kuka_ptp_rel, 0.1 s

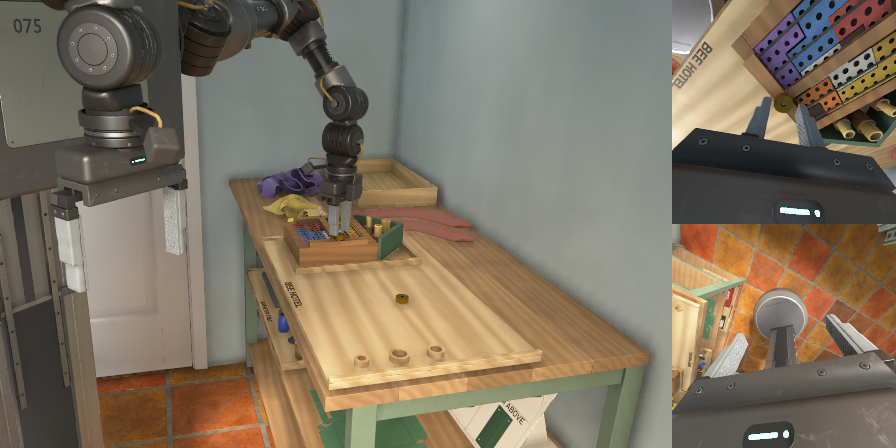R joints 113 18 -98 135 -74 15 -152, 367 -122 347, 0 0 -100, 0 -100 0, 110. L joints 55 108 -108 110 -37 -6 -94, 129 641 117, 0 0 -100, 3 100 0, 35. Torso joints 840. Base. Camera 858 -491 593, -52 79 -33, 83 56 3

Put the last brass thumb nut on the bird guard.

R: PTP_REL {A1 -0.11, A2 -0.11, A3 -0.09, A4 -0.24, A5 -0.03, A6 -0.07, A7 -0.16}
L: PTP_REL {A1 2.29, A2 -1.42, A3 0.77, A4 0.12, A5 -3.09, A6 -0.68, A7 7.64}
